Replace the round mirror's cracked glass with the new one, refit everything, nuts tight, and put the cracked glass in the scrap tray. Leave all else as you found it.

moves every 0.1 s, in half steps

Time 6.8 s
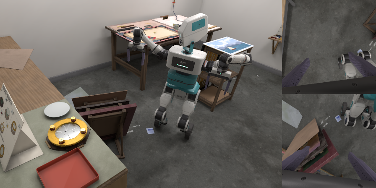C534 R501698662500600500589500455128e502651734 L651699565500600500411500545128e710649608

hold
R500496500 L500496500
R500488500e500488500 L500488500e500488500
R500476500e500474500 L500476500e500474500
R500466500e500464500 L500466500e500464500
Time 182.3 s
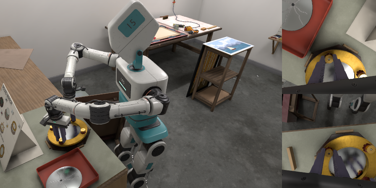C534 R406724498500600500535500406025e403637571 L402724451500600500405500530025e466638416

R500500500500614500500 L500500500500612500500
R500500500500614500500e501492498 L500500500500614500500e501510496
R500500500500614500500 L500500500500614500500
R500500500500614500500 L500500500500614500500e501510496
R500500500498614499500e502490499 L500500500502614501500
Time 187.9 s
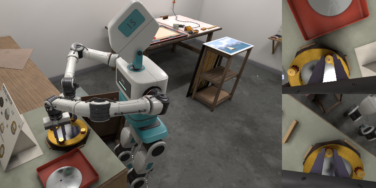C534 R406724498500600500592500461025e403638571 L402724451501600500412501452025e465636417

R500500500500510500500 L500500500500510500500
R500500500500550500500 L500500500500550500500
R500500500498592499500 L500500500500592500500e501508496
R500500500498610499500 L500500500500610500500
R500500500500614500500e502492499 L500500500500612500500e502508494
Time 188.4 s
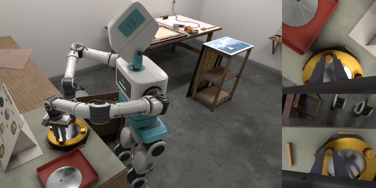C534 R406724498500600500555500416025e403638571 L402724451501600500400501509025e466638416

R500500500500614500500 L500500500502614501500
R500500500498614499500 L500500500502614501500
R500500500498614499500e502490501 L500500500500614500500e501508496
R500500500498614499500 L500500500500614500500
R500500500498614499500 L500500500502614501500e499508498
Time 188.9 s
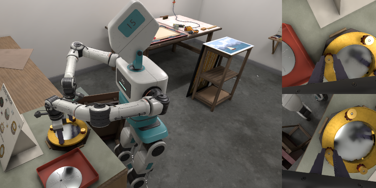C534 R406724498500600500442500419025e403636570 L402724451500600500472500596025e466641415

R500500500498614499500 L500500500502614501500
R500500500498614499500 L500500500500614500500
R500500500498614499500e502490501 L500500500500614500500e501506498
R500500500500614500500 L500500500500614500500
R500500500500614500500 L500500500500614500500e498508499
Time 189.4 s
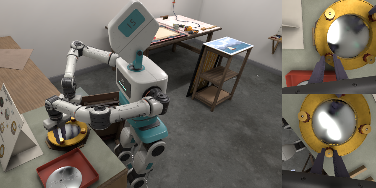C534 R406724498500600500401500514025e403634570 L402724451500600500572500569025e466644414

R500500500500614500500 L500500500501614498500
R500500500500614500500e502488499 L499500502501614498500e500504500
R500500500500614500500 L500500500500614500500
R500500500500614500500 L500500500500614500500
R500500500498614499500e502488499 L500500500501614498500e501504502
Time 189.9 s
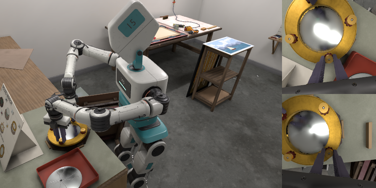C534 R406724498500600500467500594025e404631569 L402724451500600500595500468025e466646414

R500500500498614499500 L500500500501614498500
R500500500500614500500 L500500500500614500500
R500500500500614500500 L500500500500614500500e498502501
R500500500498614499500 L500500500500614500500
R500500500498606499512e505484497 L500500500500606500511
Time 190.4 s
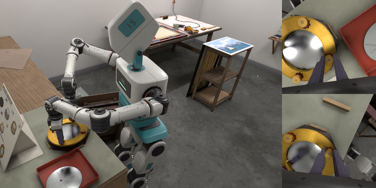C534 R406724498500600500560500580025e404629568 L402724451500600500526500403025e466647413

R500500500500566500500 L500500500500566500500
R500500500500522500500
hold
L500500500500500500500
R500500500500500500500
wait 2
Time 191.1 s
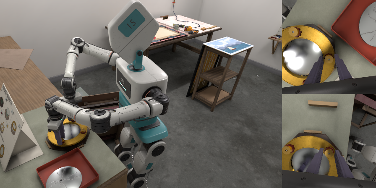C534 R406724498500600500581500559037e405627567 L402724451500600500497500400036e466647413

R500500500500452500500 L500502500500452500500
R500500500500402500500 L500502500500402500500e499492502
R500500500500386500500 L500500500500386500500
R500500500499386502500 L499498502500386500500
R500500500499386502500e497508503 L500500500500386500500e499494502
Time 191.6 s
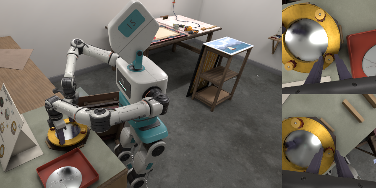C534 R406724498500600500514500599037e404630569 L402724451500600500570500428036e466647413

R500500500500386500500 L500500500500386500500
R498500499500386500500 L500500500500386500500
R500500500500388500500 L502500501500388500500e497492503
R500500500500388500500e499504502 L500500500500388500500
R500500500500386500500 L500498500500386500500
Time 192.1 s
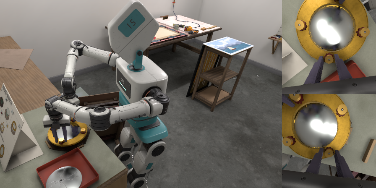C534 R406724498500600500419500558037e404633569 L402724451500600500596500528036e466644414

R500500500500386500500 L500500500500386500500
R500500500500386500500 L500500500500386500500e499494502
R500500500499386502500 L500500500501386498500
R500500500499386502500e499502502 L500498500500386500500e498488506
R500500500500386500500 L500500500500386500500
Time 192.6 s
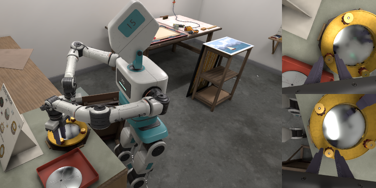C534 R406724498500600500406499465037e403635570 L402724451500600500530500595036e466643414

R500500500502386501500 L499500502500386500500
R500500500502386501500 L500502500500386500500e499488504
R500500500500386500500 L502500501500386500500
R500500500500386500500 L500498500500386500500
R500500500500386500500e500502500 L500500500500386500500e499490504
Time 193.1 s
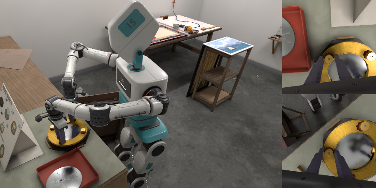C534 R406724498500600500499500400037e403637571 L402724451500600500422500562036e466640415

R500500500500386500500 L500500500500386500500
R500500500500386500500 L500500500500386500500e501486504
R500502500502386501500 L500500500500386500500
R500500500501396502463 L500500500500394500463
R500500500500434500500 L500500500500434500500
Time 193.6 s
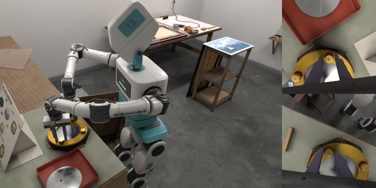C534 R406724498500600500587500451037e403639571 L402724451501600500408500461036e465637416

R500500500500476500500 L500500500500478500500
R500500500
hold
hold
R500500500500510500500 L500500500500508500500
R500500500500548500500e501490498 L500500500500548500500e502498501
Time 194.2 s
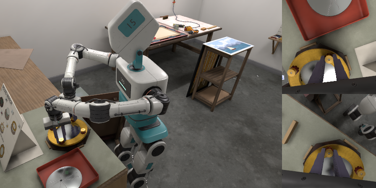C534 R406724498500600500591500460025e403639571 L402724451501600500412500453025e465637417

R500500500500590500500 L500500500500590500500
R500500500500608500500 L500500500500608500500
R500500500500610500500 L500500500502610501500e502508494
R500500500498610499500 L500500500502610501500
R500500500498610499500e502490501 L500500500500610500500
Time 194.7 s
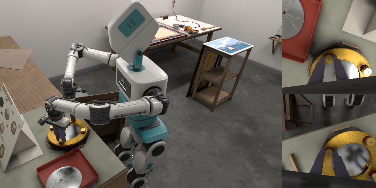C534 R406724498500600500517500401025e403638571 L402724451500600500412500547025e466639416

R500500500498610499500 L500500500500610500500
R500500500498612499500 L500500500500612500500e501510496
R500500500498612499500 L500500500500612500500
R500500500500610500500 L500500500500610500500e501504498
R500500500500610500500 L500500500500610500500
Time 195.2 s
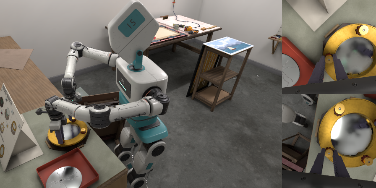C534 R406724498500600500429500429025e403636570 L402724451500600500488500599025e466642415

R500500500500610500500e502488501 L500500500501610498500
R500500500500610500500 L500500500501610498500
R500500500500612500500 L500500500502612501500e501506496
R500500500498612499500 L500500500502612501500
R500500500498610499500e502490499 L500500500500610500500
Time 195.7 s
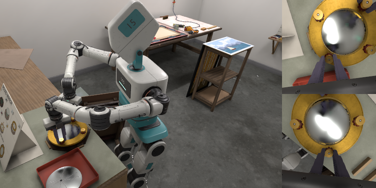C534 R406724498500600500407500537025e403633570 L402724451500600500587500550025e466644414

R500500500500610500500 L500500500501610498500
R500500500500612500500 L500500500501612498500e499502502
R500500500500612500500 L500500500500610500500
R500500500500610500500e502486499 L500500500500610500500
R500500500498610499500 L500500500500612500500
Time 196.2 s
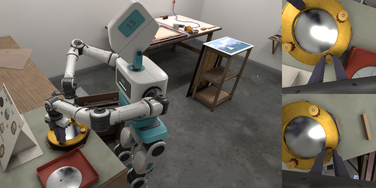C534 R406724498500600500487500599025e404631568 L402724451500600500586500449025e466646414

R500500500498610499500 L500500500500612500500
R500500500498610499500 L500500500500610500500e498502501
R500500500498612499500e503488495 L500500500500610500500
R500500500500612500500 L500500500501612498500
R500500500500604500500 L500500500501604498500
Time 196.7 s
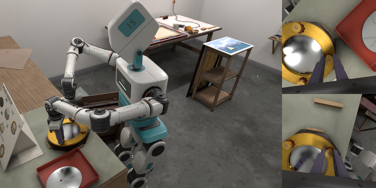C534 R406724498500600500573500568025e405628567 L402724451500600500509500400025e466647414

R500500500500566500500 L500500500500566500500
R500500500500526500500
hold
hold
L500500500500502500512
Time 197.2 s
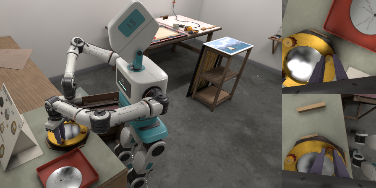C534 R406724498500600500593500536025e405627567 L402724451500600500470500405025e466648413

hold
hold
hold
hold
hold
L499500502500492500500
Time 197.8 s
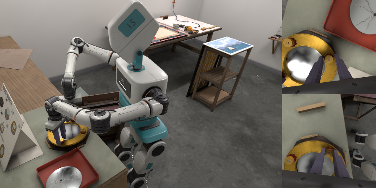C534 R406724498500600500594500535025e405627567 L402724451500600500469500405037e466648413

L499500502500456500500e499492502
L500500500500418500500
L500498500500400500500
L502500501500398500500e500496500
L500500500500398500500
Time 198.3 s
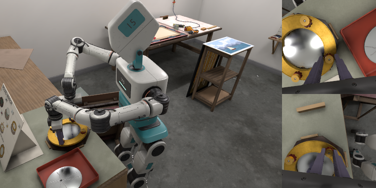C534 R406724498500600500594500535025e405627567 L402724451500600500540500408037e466647414

L500500500500398500500e502492499
L501500498500398500500
L500500500498404499463
L500500500500440500500
L500500500500480500500
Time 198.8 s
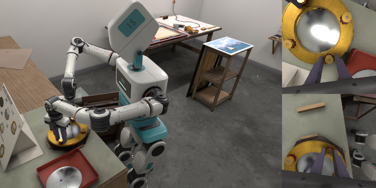C534 R406724498500600500594500535025e405627567 L402724451500600500595500469027e466646414

hold
hold
hold
L500500500500508500500
L500500500500546500500e497496503
L500500500500586500500
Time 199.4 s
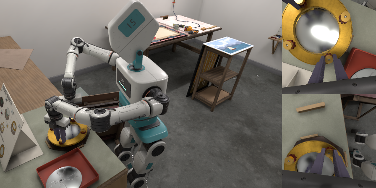C534 R406724498500600500594500535025e405627567 L402724451500600500590500457025e466646414

L500500500500606500500
L500500500500610500500e498504501
L500500500500608500500
L500500500500600500500
L500500500500564500500
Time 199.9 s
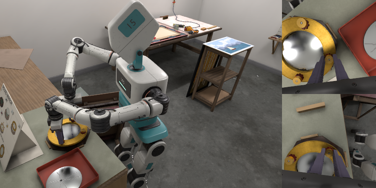C534 R406724498500600500594500535025e405627567 L402724451500600500523500403027e466648414

L500500500500524500500
hold
hold
R500500500500500500520 L500500500500500500521
hold
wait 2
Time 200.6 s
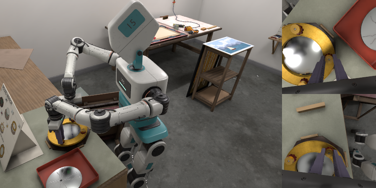C534 R406724498500600500594500535032e405627567 L402724451500600500504500400031e466648413

hold
hold
hold
R500496500 L500494500
R500490500 L500488500e502486499
R500480500 L502476501
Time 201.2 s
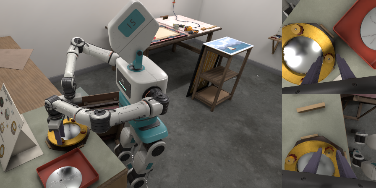C534 R406724498500600500594500535045e405626567 L402723451500600500504500400046e466647413

R499472502 L506466502500498500500
R497466505500496500500 L518458501500492500500
R493460511500490500500 L535454499500484500500
R486456523500480500500 L556454500500472500500
R477454533500470500500 L579456500501462498500e541464455
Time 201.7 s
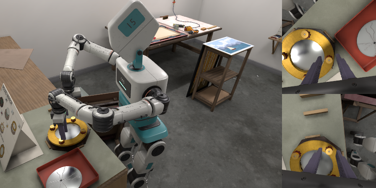C534 R404713501500600500590500543045e407623573 L410712451500600499517500401046e471640407

R467454547500458500500e515492554 L591456501501456498500e550462451
R461454556500450500500 L599456501501452498500e554464452
R460452560502446501500 L603456500501450498500e557466455
R460454560502446501500 L601458500501452498500e556470461
R463458554500452500500 L591462501501456498500e549472470
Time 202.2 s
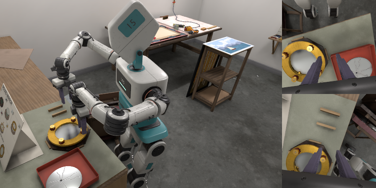C534 R395701514500600499565500576045e411623588 L434701451499600500554500416046e486630394

R469466546502458501500 L578468502501462496500e543476476
R477476533502470501500 L556478500501474496500
R485484519502482501500 L533486498501484498500
R492492508 L516492500501492498500
R497498503500498500500 L506498502
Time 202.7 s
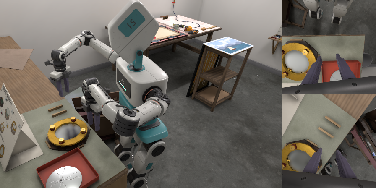C534 R388694524500600500541500591045e414624594 L450694451499600500575500433046e494626390

hold
hold
hold
hold
hold
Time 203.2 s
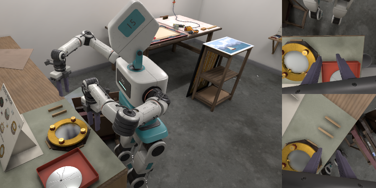C534 R388694524500600500540500591045e414624595 L450694451500600500575500433046e494626390

hold
hold
hold
hold
hold
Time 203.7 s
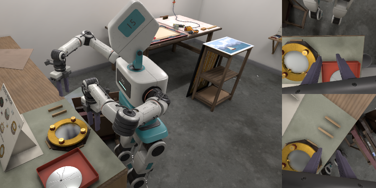C534 R388694524500600500540500591045e414624595 L450694451500600500574500433046e494626390

done
